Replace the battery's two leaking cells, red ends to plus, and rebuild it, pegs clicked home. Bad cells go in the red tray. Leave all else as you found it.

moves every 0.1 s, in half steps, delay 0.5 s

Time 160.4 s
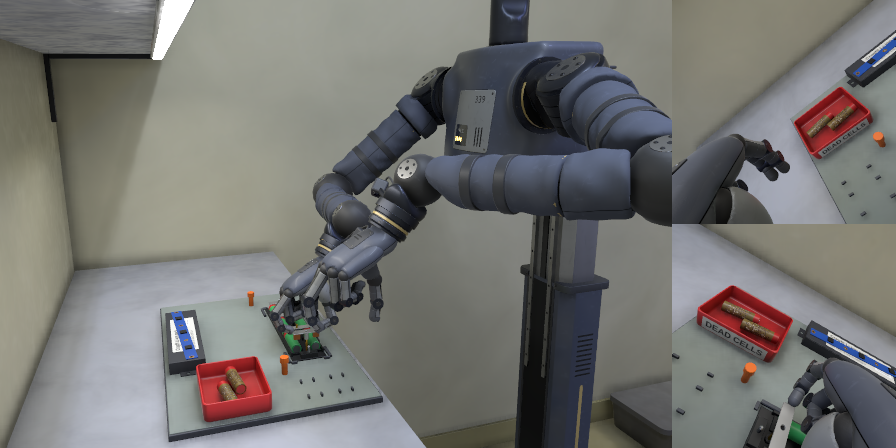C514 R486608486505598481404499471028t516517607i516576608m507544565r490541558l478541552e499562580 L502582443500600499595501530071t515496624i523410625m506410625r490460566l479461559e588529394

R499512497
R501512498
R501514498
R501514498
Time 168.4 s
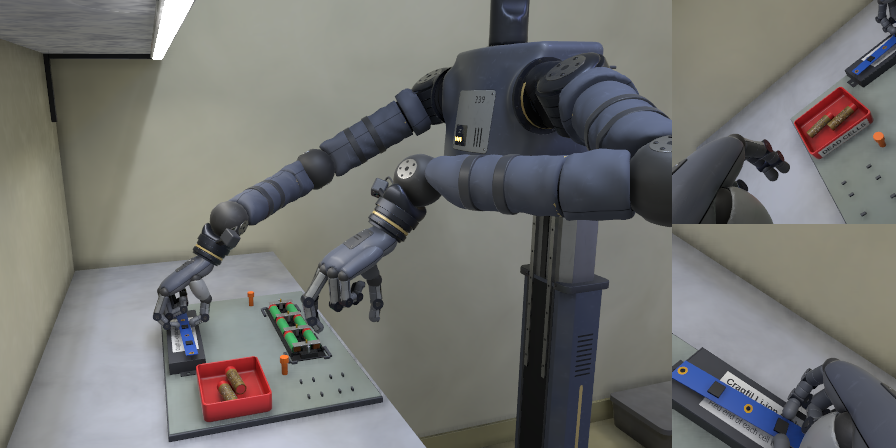C514 R429610500506599485407500464007t518531607i518561608m506544564r490541557l478541552e489548582 L502582443500600499595500530071t515496624i523410625m506410625r490460566l479461559e588529394

R598504520503504499500t500504497i501494497e525514555
R593506520504504501500t500505497i501493497e526516549
R585508519504504501500t500506496i501492496m500500499r500501499e523514544
R564512513503502499500
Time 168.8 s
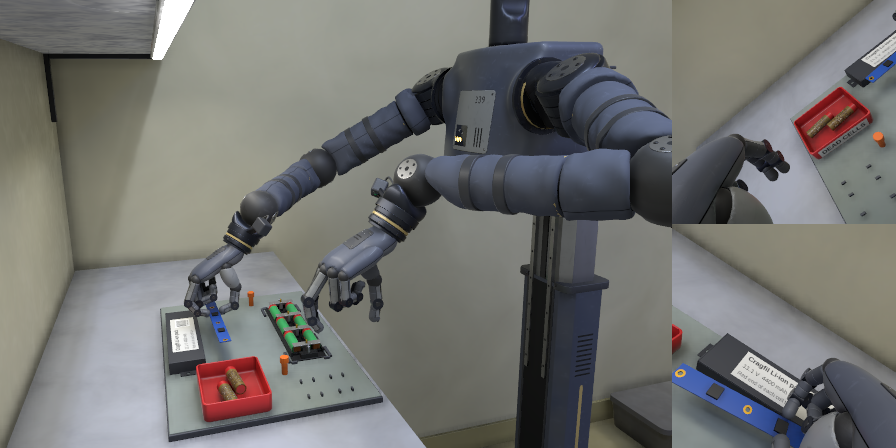C514 R444606503505599485406500466007t518531607i518561608m506544564r490542558l478542552e491549593 L502582443500600499595500530071t515496624i523410625m506410625r490460566l479461559e588529393

R541514506
R521512502t500505497i501493496
Rt500502498i501495498
Rt500501498i501496498m500500501
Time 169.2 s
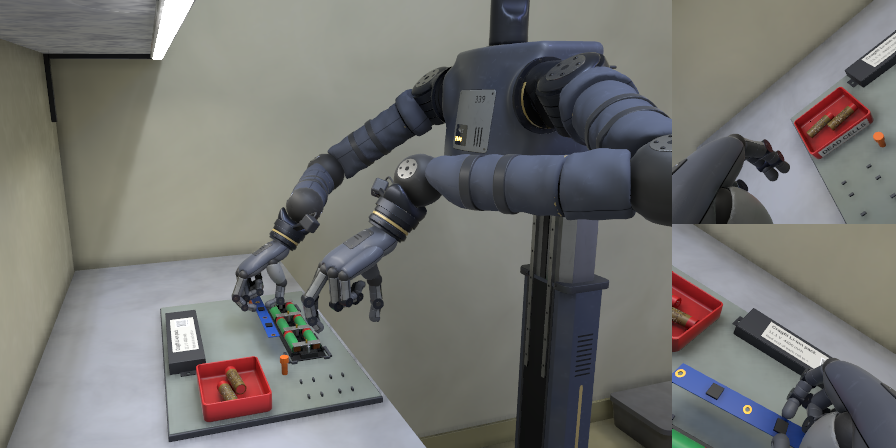C514 R465606509504599486405499469007t518531607i518561608m506545564r490542557l478542551e496553601 L502582443500600499595501530071t515496624i523410625m506410625r490460566l479461559e588529394

Rt499501498r500499501l501500501
Rm500500502
hold
R504504500498500499500
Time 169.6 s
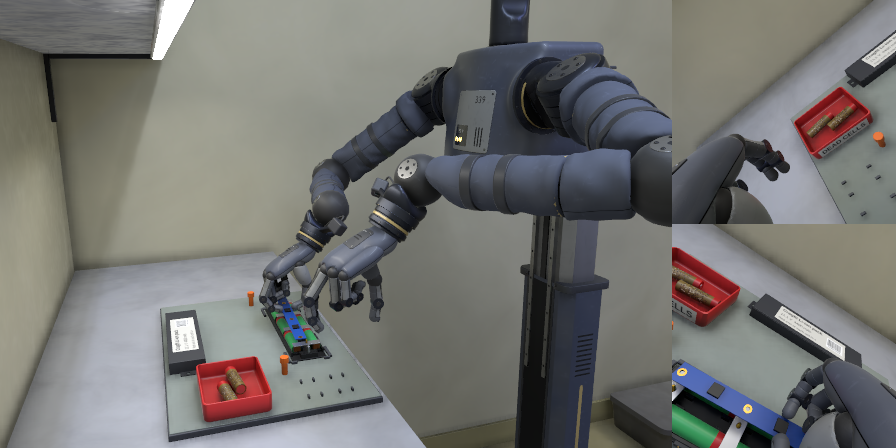C514 R475608511504599487404500470007t518531607i518561608m506545563r490543556l478542551e499556603 L502582443500600499595501530071t515496624i523410625m506410625r490460566l479461559e588529393

R511510504493498501500
R513512505493498501500
R508508501496498500500
R503506497
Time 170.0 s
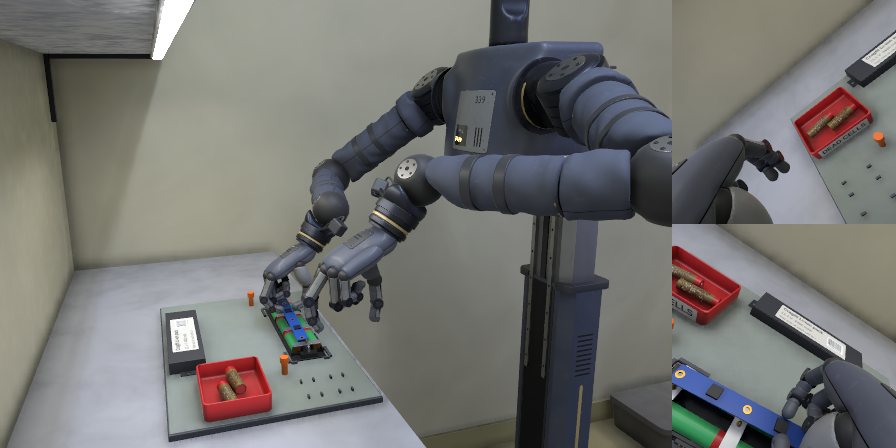C514 R475608511504599487405500470008t518531606i518561608m506545564r490542557l478542552e499556603 L502582443500600499595501530071t515496624i523410625m506410625r490460566l479461559e588529394

R499508497
R499510497
R501510498
R501510498498500499500
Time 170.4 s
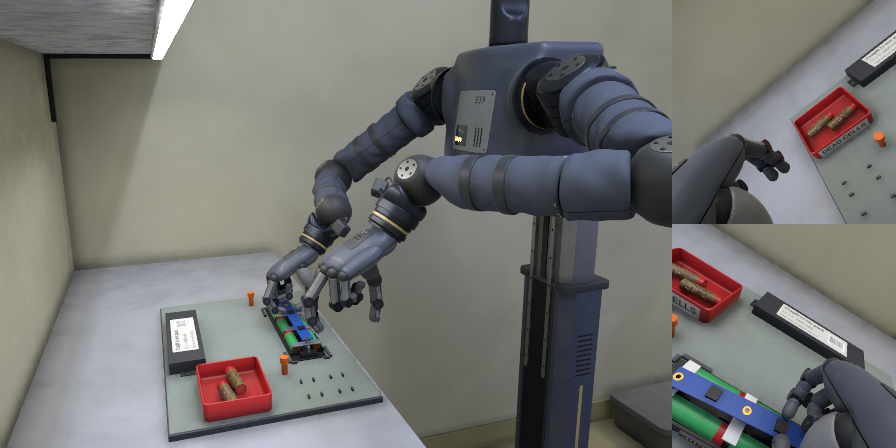C514 R477610512504599484405499469008t517531606i518561608m506545565r490542557l478542552e500557606 L502582443500600499595501530071t515496624i523410625m506410625r490460566l479461559e588529394

R501510498496500499500
R501512498496500499500
R501514498496500499500t500502499i500495498
R501512498496500499500i500496499
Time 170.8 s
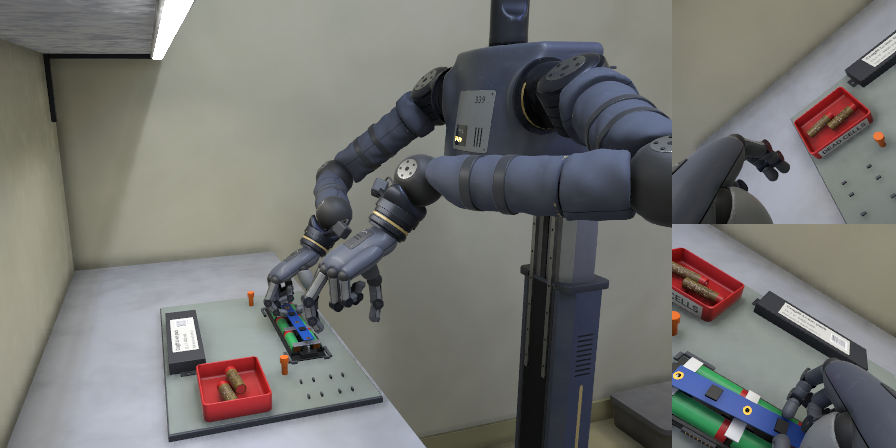C514 R477611512504598483405499469008t517531606i518561608m506545565r490542557l478542552e501557606 L502582443500600499595501530071t515496624i523410625m506410625r490460566l479461559e588529393

Rm500499500r500500501l500499501
Rm500499501
Rm500499502r500500502
Rr500499502l501500501
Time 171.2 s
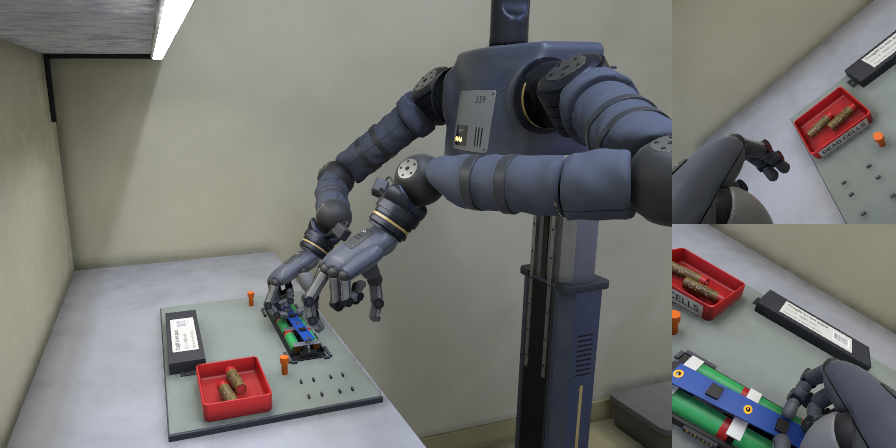C514 R477612512504598481405498469007t517531605i519561607m506545565r490542557l478542552e502558607 L502582443500600499595501530071t515496624i523410625m506410625r490460566l479461559e588529393

R502508501
R502504501m500500501l501500501
R499498497501502503500
R495492496501504507500
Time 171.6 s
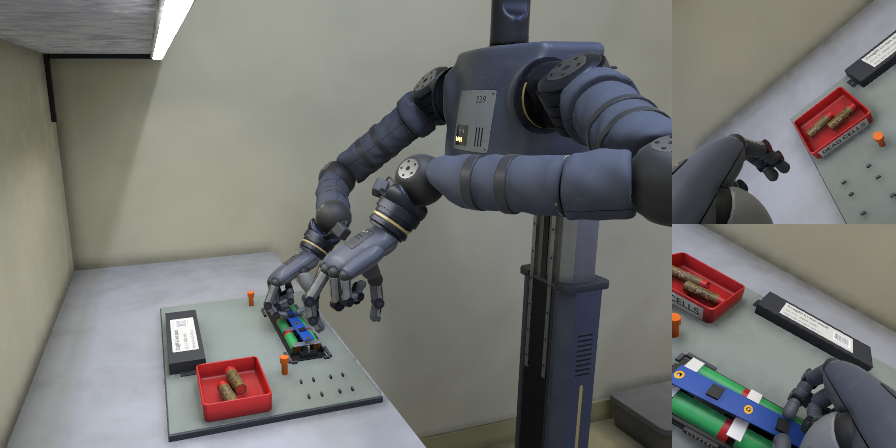C514 R477612512505598479405498469007t517531605i518561607m506544565r490542558l478541553e502558608 L503582443500600499595501530071t515496624i523410625m506410625r490460566l479461559e588529394

R496488494501504509500
R496488494501504509500i501495497
R496492494501504507500i501496498m500500499r500500499
Rr500501499l500500499
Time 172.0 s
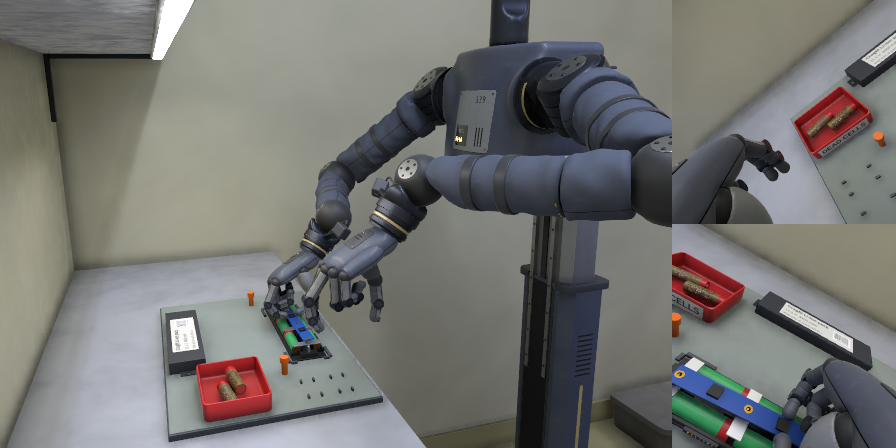C514 R477612512505598479405498469006t517532605i518562608m506544567r490541560l479541554e502558608 L502582443500600499595501530071t515496624i523410625m506410625r490460566l479461559e588529394

Rr500501498
Rm500501499
hold
R503502499506500502500
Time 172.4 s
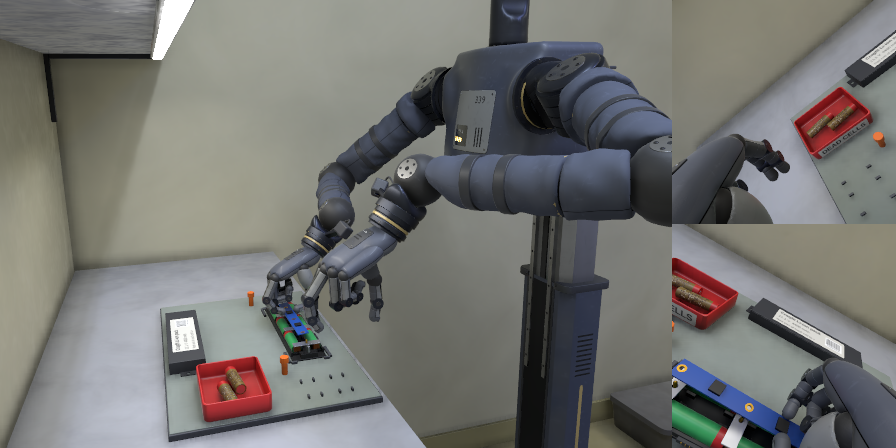C514 R476610512499598479404493472006t518531606i518561608m506544567r490541560l479541554e502559607 L502582443500600499595501530071t515496624i523410625m506410625r490460566l479461559e588529394

R507504499514498508500
R510504497516496509500e494492504
R509506499e497490512
R506506500504500501500
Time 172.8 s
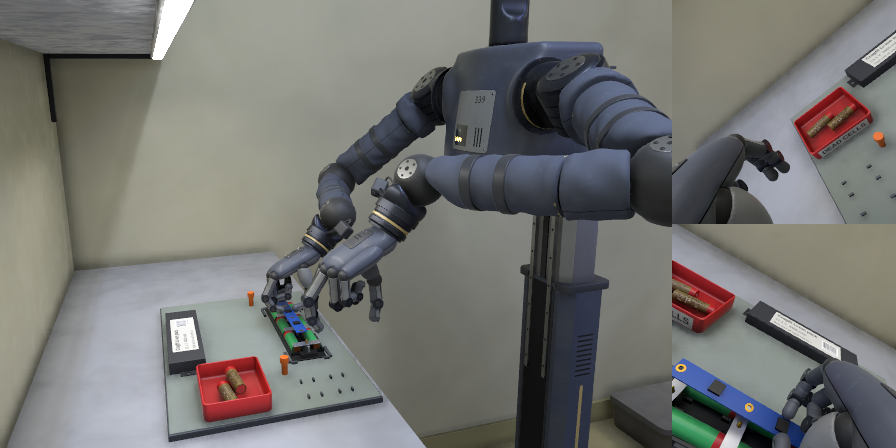C514 R476609511497598480404492472006t518531606i518561608m506544566r490542558l479541553e502559606 L502582443500600499595501530071t515496624i523410625m506410625r490460566l479461559e588529394

R504508500
R503508499
R501508498
R500510496
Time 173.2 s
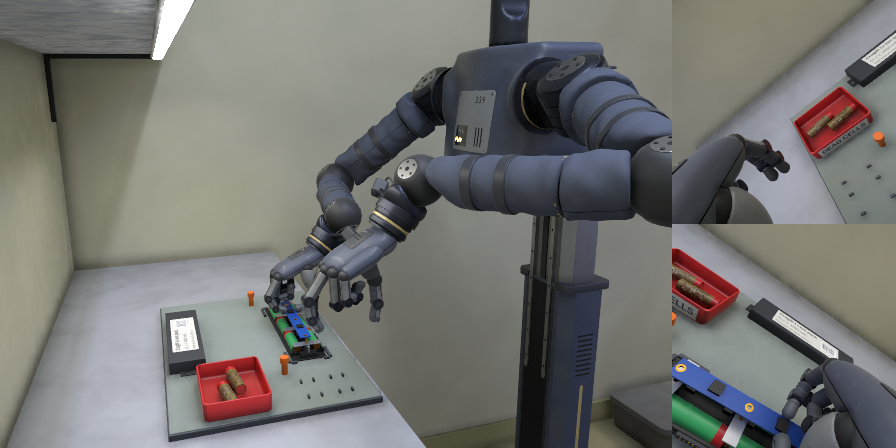C514 R477609512493599488405490470006t518531606i518561608m506545566r490542558l479541553e501559604 L502582443500600499595500530071t515496624i523410625m506410625r490460566l479461559e588529393

R501510496
R501510498498500499500
R501510498496500499500
R501510498494500500500
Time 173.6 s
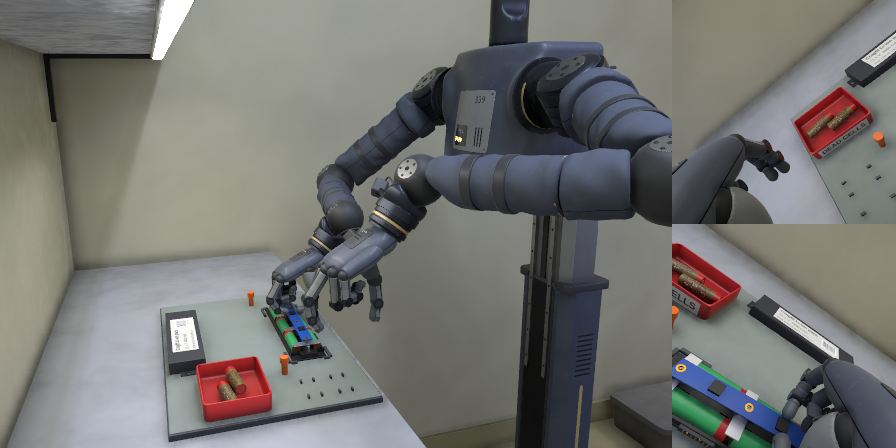C514 R477611512493599489405490470006t518531606i518561608m506545566r490542558l479541553e501559603 L502582443500600499595501530071t515496624i523410625m506410625r490460566l479461559e588529393

R500508500494500500500t500500499
R500506500
R501504498
hold
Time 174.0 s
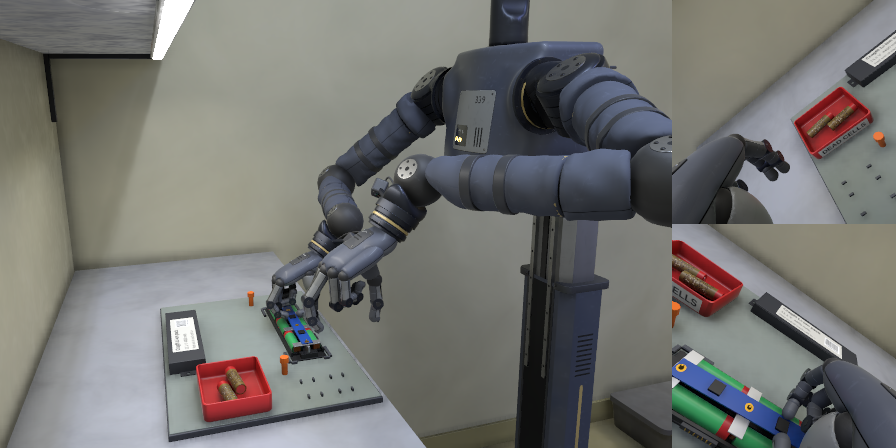C514 R477612512493599488405490470006t518531606i518561608m506545566r490542558l479541553e502560603 L502582443500600499595501530071t515496624i523410625m506410625r490460566l479461559e588529393

hold
Rt500501500i500498499 L484508509
R501500498t500500501i500499500 L464514525
R501480498t500498500i500502500 L446520539
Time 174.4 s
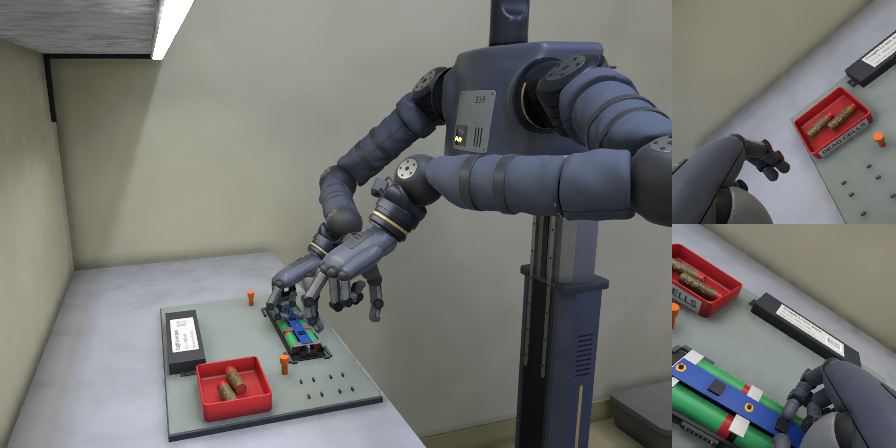C514 R477613512494599485405489470007t518531605i518560608m506545566r490542558l479541553e503560605 L502582443500600499595501530071t515496624i523410625m506410625r490460566l479461559e588529393

R500458500t500496501i500503500 L431522548
R497442507t499493500i499509500m500499502r500500502l500500502 L425524554
R494438521i499509500m500499505r500499505l500500503e489456549 L425524554e392536560
R487444544503500499500i499506500m500500506 L425524554e397528564
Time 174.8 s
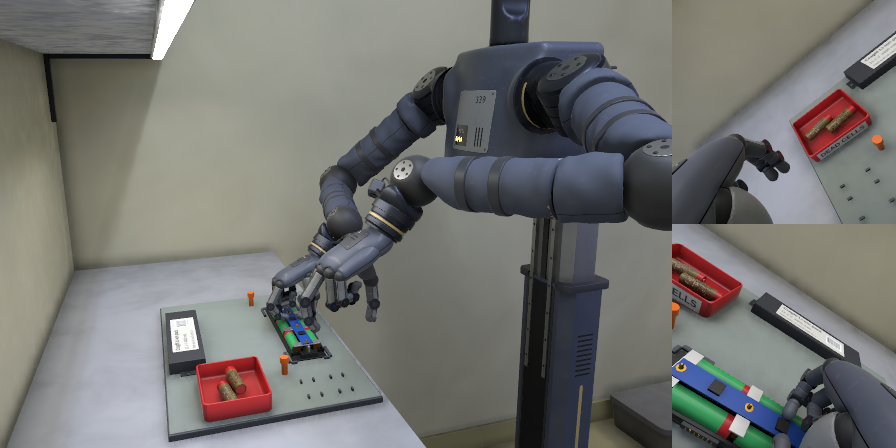C514 R477613512494599485405489470007t518531606i518561608m506545566r490542558l479541553e503560605 L500583445500600500595501530071t515496624i523410625m506410625r490460566l479461559e587530394

R482452566505500498500m500500505r500499504l500500503 L424524556e402524568
R477464584506500496500m500500504r500499503 L424524556
R474474591508500497500r500500502 L424522556
R476478594508500497500r500500502l500500501 L426524556
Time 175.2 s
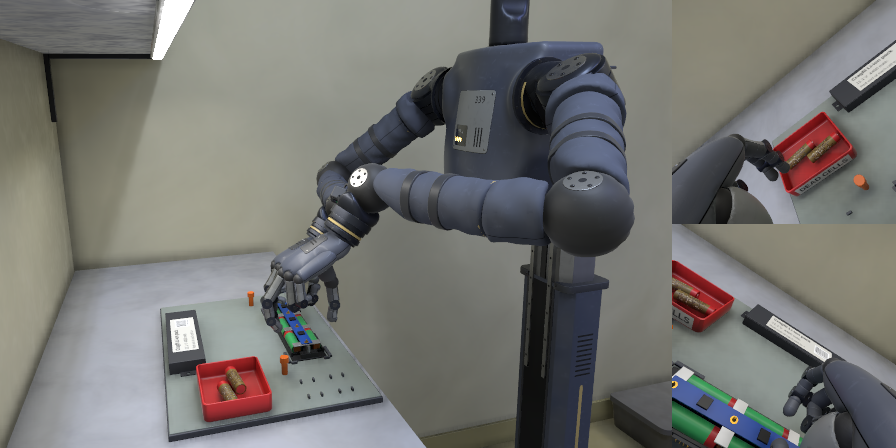C514 R477603514494599484405489471015t517526606i518566608m506544567r490542559l478540554e501558606 L485588456500600500595500530071t515496624i523410625m506410625r490460566l479461559e569539401

R476480594508500497500 L425524554
R473480595507500499500l500499501 L425524554
R476480594505500498500l501499501e558420588 L425524554
R476480594506500496500l501499501e559420578 L425524554
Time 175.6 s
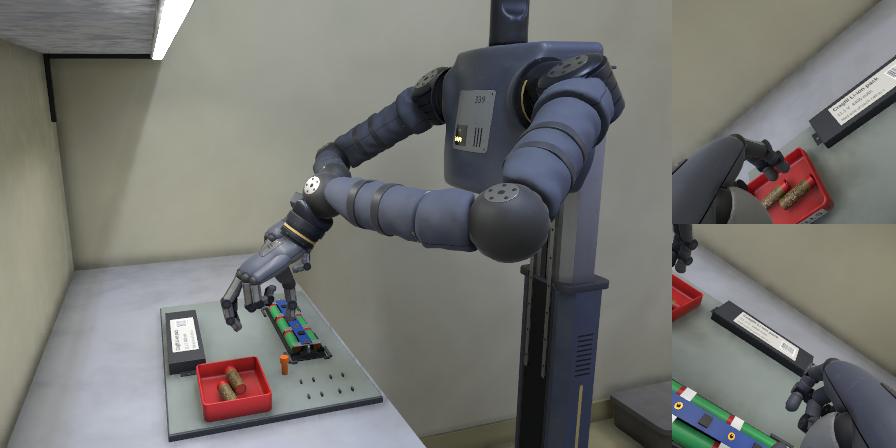C514 R472594530495599488405492470018t517524606i517570608m506544573r490540565l478540558e500547619 L467592469500600500595500530071t515496624i523410625m506410625r490460566l479461559e552543413

R474480593508500497500e562424570 L425524552
R474482591507500499500 L429526549
R477484584505502498500 L436526546e450474614
R483486564505500498500 L454526533e462470595
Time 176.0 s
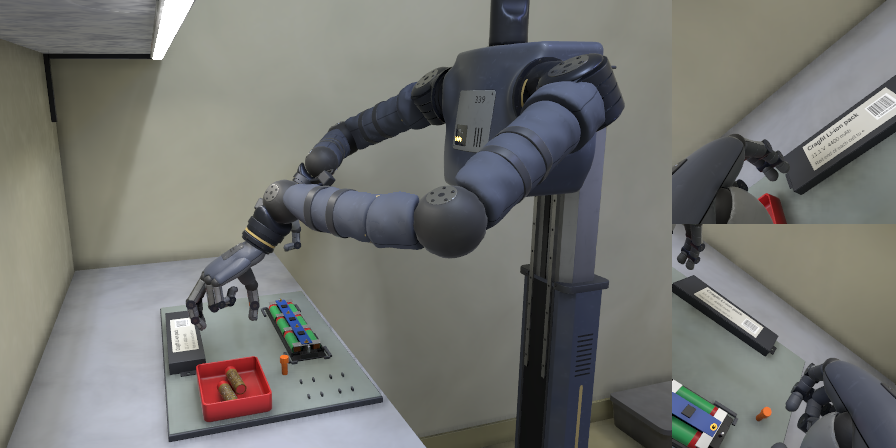C514 R466589552497600493405495470018t517524606i517570608m506544574r490541566l478540559e508535637 L450597481500600500595500530071t515496624i523410625m506410625r490460566l479461559e537546429

R487490542 L472522517e477480575
R495496517 L488514502502500501500
hold
hold
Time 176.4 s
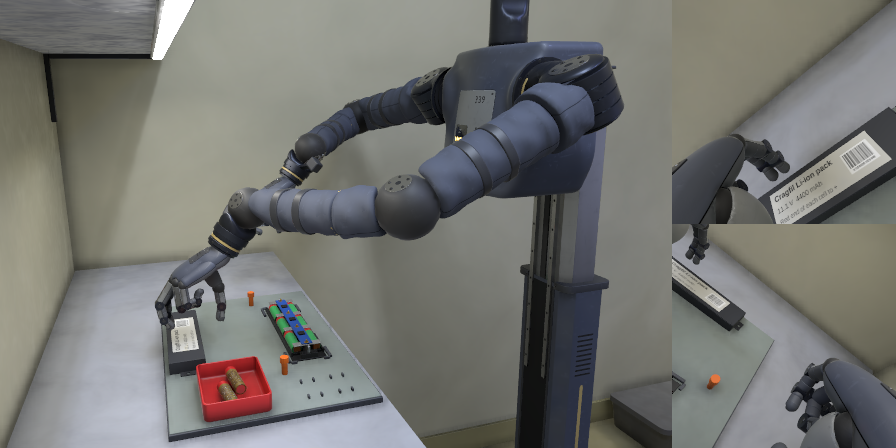C514 R461584573499600498405498470018t517524606i517570608m506544574r490541566l479539559e518521649 L434603494501600500595499530071t515496624i523410625m506410625r490460566l479461559e526545449

hold
hold
hold
hold
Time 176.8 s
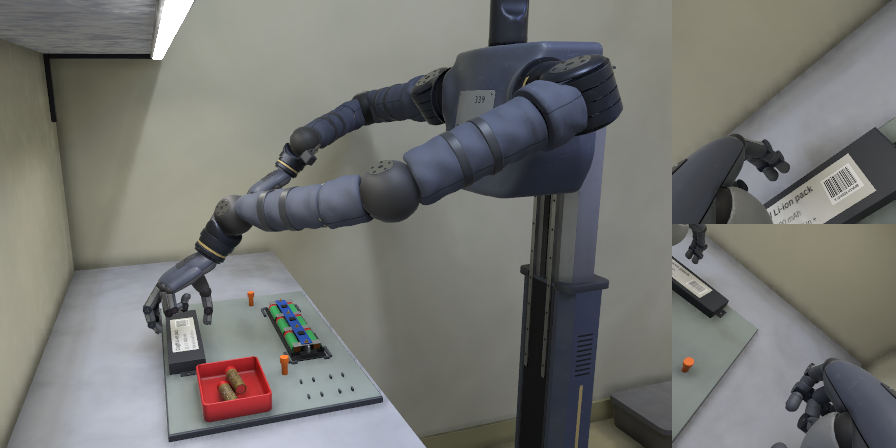C514 R458582582500600500405500470018t517524606i517570608m506544574r490541566l479539559e524515654 L428606498500600500595500530071t515496624i523410625m506410625r490460566l479461559e521541461

hold
R501502496 L503502499
hold
L503500499
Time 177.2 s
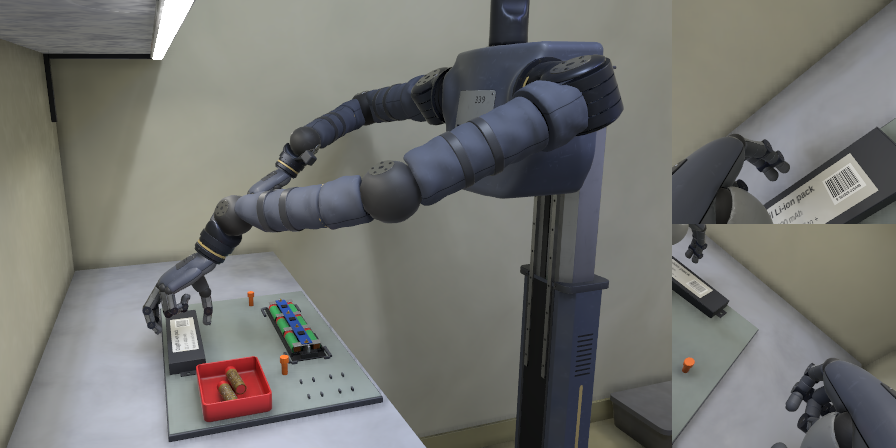C514 R458582582500600500405500470018t517524606i517570608m506544574r490541566l479539559e524515653 L428606497500600500595500530071t515496624i523410625m506410625r490460566l479461559e521542461

hold
Rt500499502i500502502m500500501
Rt501494509i500509511m499501512
Rt501482516i501522516m499513534
Rt501471515i505526514m499544547
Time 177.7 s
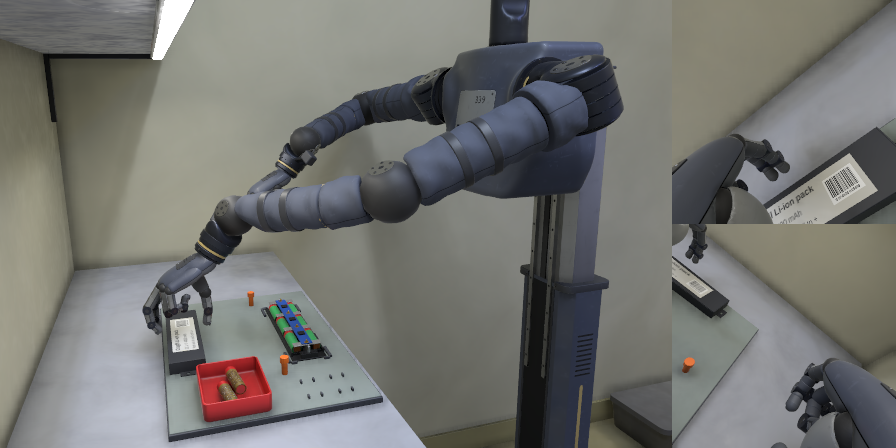C514 R458582582500600500405500470018t517524606i517570608m506544574r490541566l479539559e524515653 L428606498500600500595500530071t515496624i523410625m506410625r490460566l479461559e521542461

Rt499472508i505524505m501557537
Ri504510501m501546517
Rt498492499i503506499m501526502
hold
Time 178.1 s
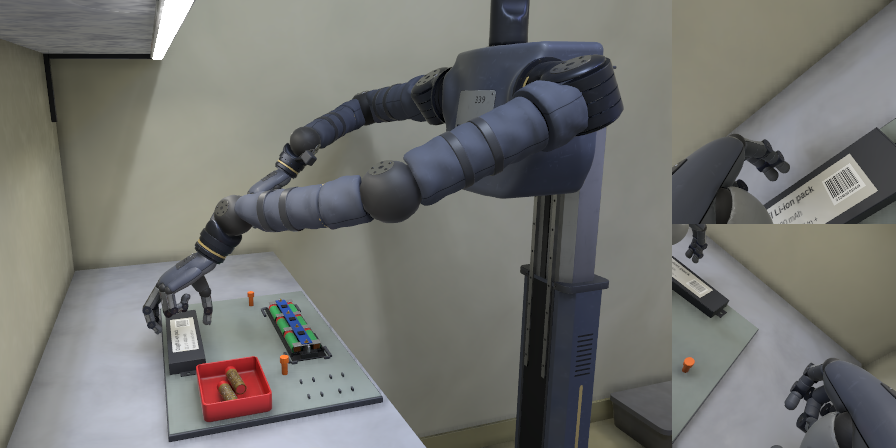C514 R458582582500600500405500470025t517520612i517577616m506543582r490541566l479539559e524515653 L428606498500600500595500530071t515496624i523410625m506410625r490460566l479461559e521542461

hold
hold
L503518497
L505534498
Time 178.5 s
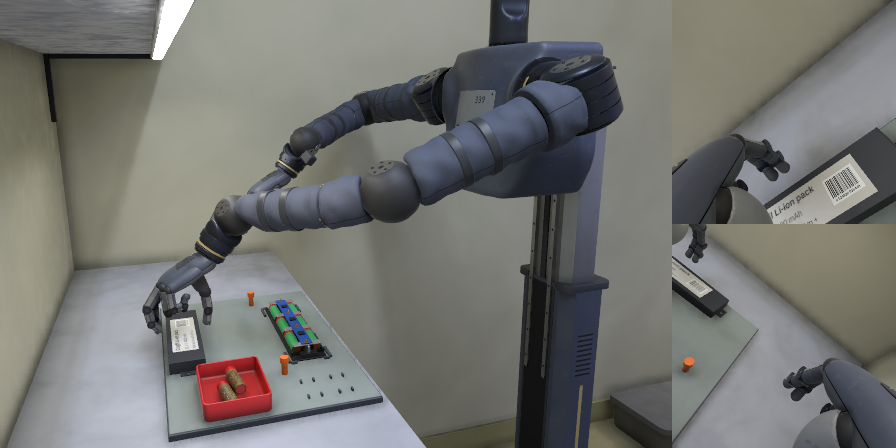C514 R458582582500600500405500470096t517489624i522604625m506600626r490541566l479539559e524515653 L428606498500600500595500530071t515496624i523410625m506410625r490460566l479461559e521542461

L504536500
L503528499
L504518500
hold
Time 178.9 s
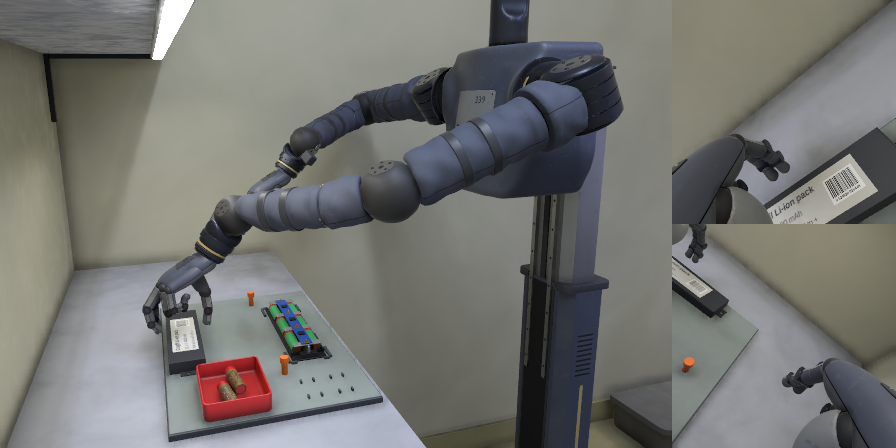C514 R458582582500600500405500470096t516488623i523604625m506607626r490541566l479539559e524515653 L428606498500600500595500530071t515496624i523410625m506410625r490460566l479461559e521542461

hold
Lt500495500i500504500m500504500
Li500505500m500505500
Lt500495500i500505500m500505500
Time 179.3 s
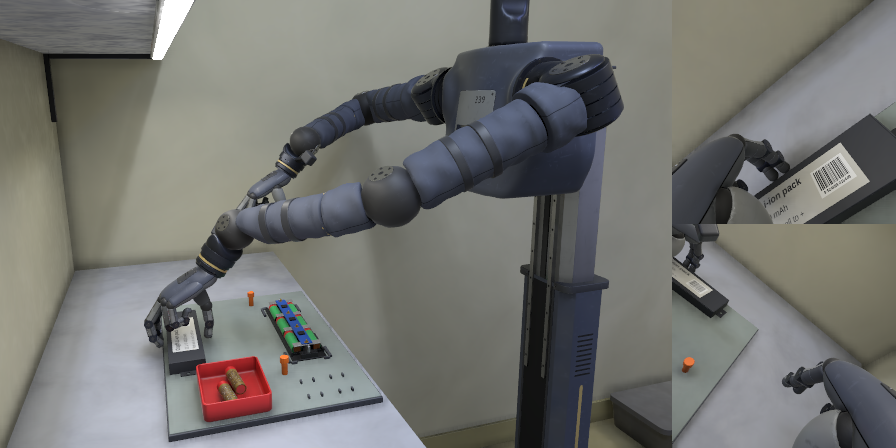C514 R458582582500600500405500470096t516488623i523604625m506607626r490541566l479539559e524515653 L428613498500600500595500530071t515496624i523410625m506410625r490460566l479461559e522544464

Lt500495500i500505500m500505500
Lt500495500i500505500m500505500
Lt500495500i500505500m500505500
Lt500499500i500501500m500501500
Lt500493500i500502500m500502500r500500499l500500499
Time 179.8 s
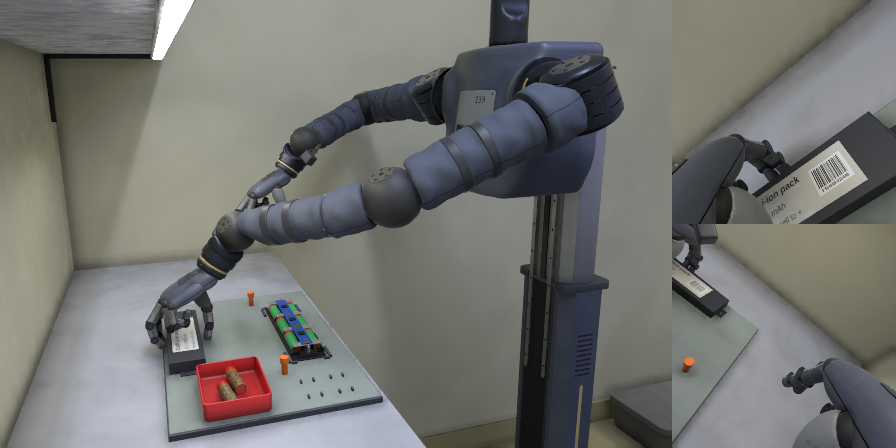C514 R458582582500600500405500470096t516488623i523604625m506607626r490541566l479539559e524515653 L429613498500600500595500530065t515493624i523413625m506413625r490460566l479461559e522544464

Lt500487499i500505500m500504499r500500497l500500498
Lt501484499i500507500m500506499l501500497
Lt501486499m500507499r500500497
Lt501485498i499509499m500508498r500500497l501499497
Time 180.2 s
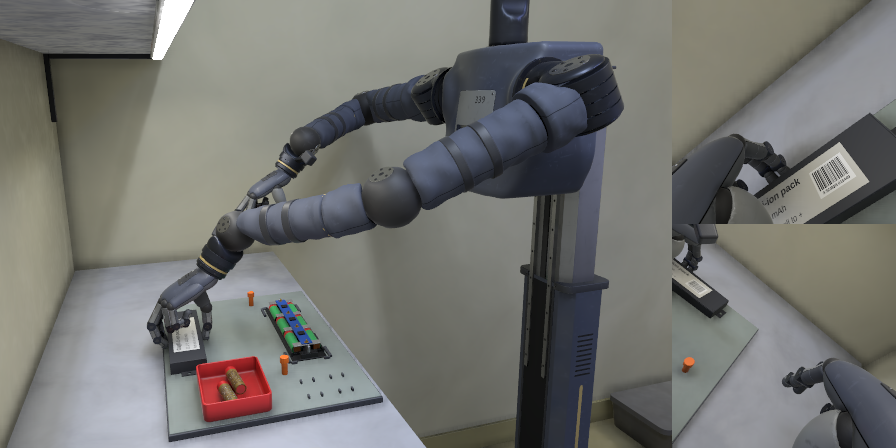C514 R458582582500600500405500470096t516488623i523604625m506607626r490541566l479539559e524515653 L429613498500600500595500530058t515490624i523418625m506417625r490460566l479461559e522544464

hold
Li499508499r500500497l500500498
Lm500507499l500500498
Rt499504501i500496501m500496500 L503500497r500499497l500500498
Rt499512502i500488501m500488500 L503498497
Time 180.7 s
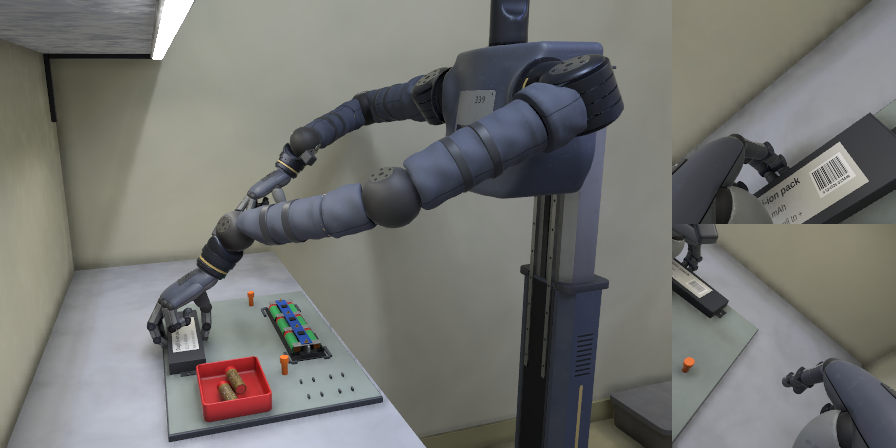C514 R458582582500600500405500470096t516488623i523604625m506607626r490541566l479539559e524515653 L429613498500600500595500530055t515488624i524418626m506417625r490460562l479461556e522544464

Rt499512501 L503494497
Rt500513500m500489500 L503490497r499499498l500499499
Rt500509500i500493499m500489500 L503486497
Rt500511500i500491500m500488500 L511472500
Rt500513500i500490500m500488500 L522458504r500499499l500499499e493480486
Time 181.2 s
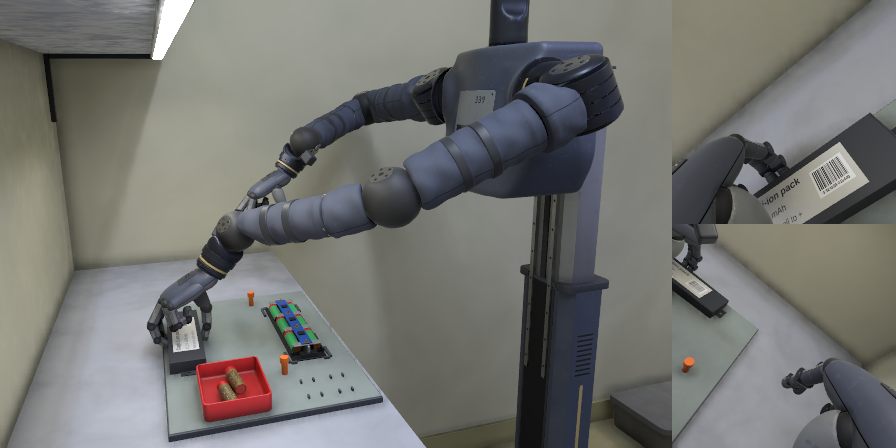C514 R458582582500600500405500470096t515490624i523601626m506604626r490541566l479539559e524515653 L429613498500600500595500530055t515488624i524418625m507418625r490459558l479460553e522544464

Ri500490500m500488500 L550460509e499484465
Rt500509500i500490500m500488500 L578472516e511500457
Rt500509500i500488500m500489500 L596488519e517514464
Rt500508500i500494500m500494500 L605498523e519518473
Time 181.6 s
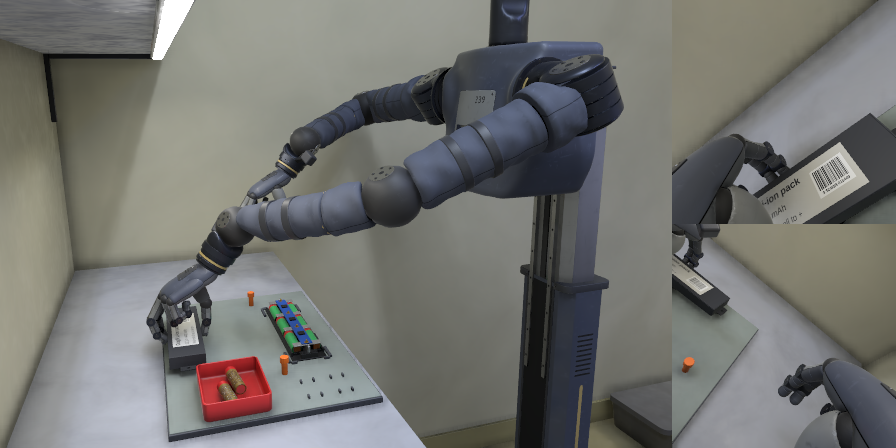C514 R458582582500600500405500470068t515505625i523589626m506589626r490541566l479539559e524515653 L429610498500600500595500530055t515488624i524418625m507418625r490458556l478459552e522544463

Rt500503500i500494500m500497500 L603502524e517518483
Ri500497499m500498499 L596504523e513518494
Rt500504499i500495499m500496499r500500499l500500499 L577504518
Rt500502500i500499500m500499500r500499500l500500501 L554504511
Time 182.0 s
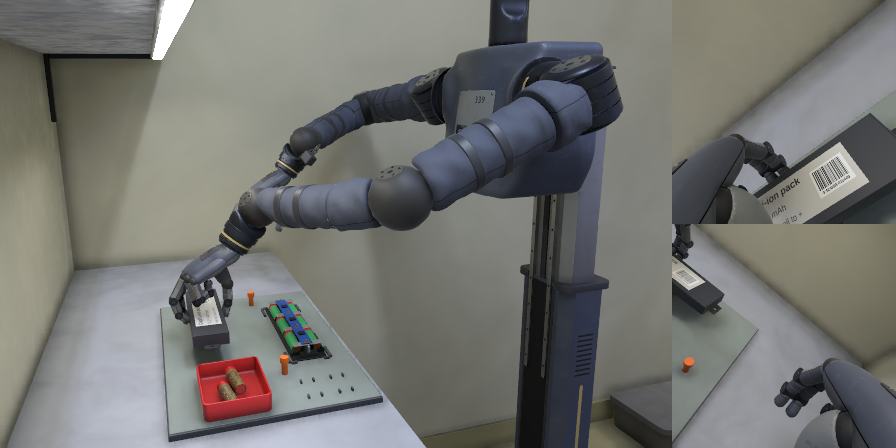C514 R458582582500600500405500470042t515518625i523576626m506573626r490541566l479539559e524515653 L441602501499600500595500530055t515488624i524418625m507418625r490457556l478459551e524542451

L526502504
Rl500500501
Rm500501500
hold
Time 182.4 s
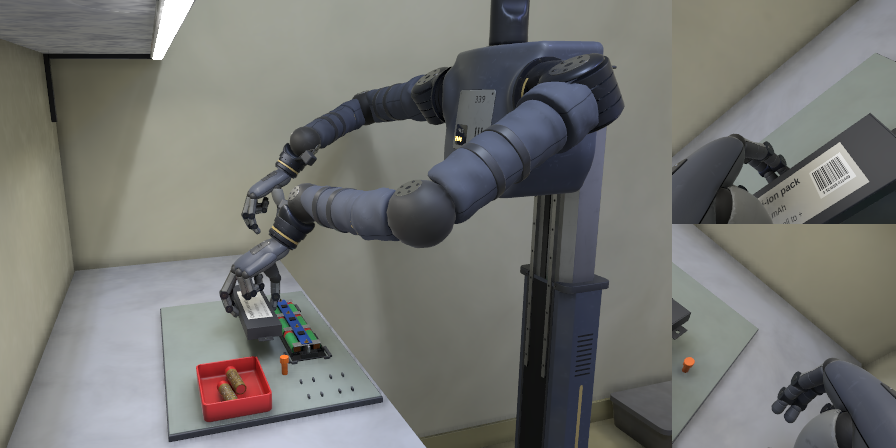C514 R458582582500600500405500470030t515523625i523568625m506568625r490541566l479539559e524515653 L462602506499600500595501530055t515488624i524418625m507418625r490457556l478459551e530546442

hold
hold
hold
R502500494 Lt502485499
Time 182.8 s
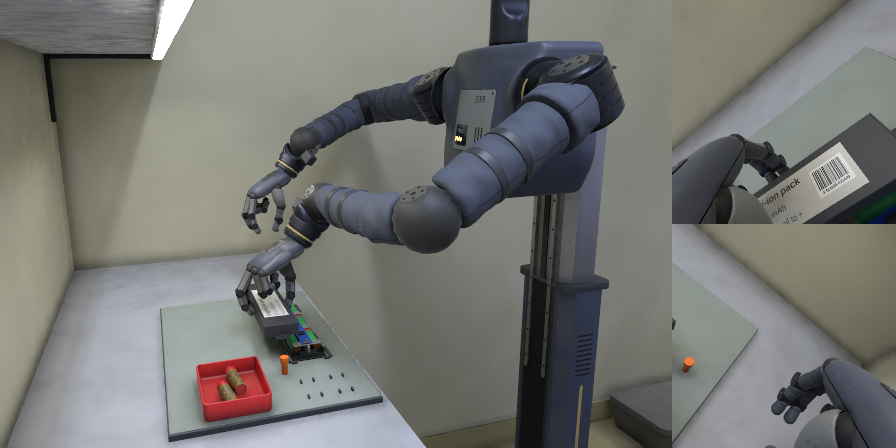C514 R458582582500600500405500470028t515525625i523568626m506568625r490540566l479539560e524515653 L467602507500600500595500530055t515488624i524418625m507418625r490457556l478459551e532548440

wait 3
L518504503
L534504507
L543506511
L543508511
